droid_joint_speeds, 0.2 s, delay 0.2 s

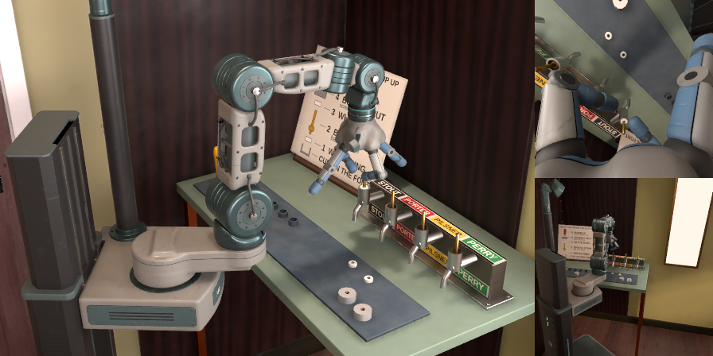R joints -6 -27 -4 108 0 75 -91, 483 183 197, 0 0 -100, -56 83 0, 27, tips 0 -23 127, 124 0 138, 0 23 127, -124 0 138. Torso joints 559. Base. Camera 382 -1356 1011, -6 88 -46, 100 6 -2

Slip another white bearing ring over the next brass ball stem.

[0.17, 0.03, 0.04, 0.68, -0.05, -0.75, 0.16, 0.83, 0.000, 0.000, 0.000, 0.000, 0.000, 0.000, 0.000, 0.000, 0.000, 0.000, 0.000, 0.000, 0.000, 0.000, 0.000, 0.00]
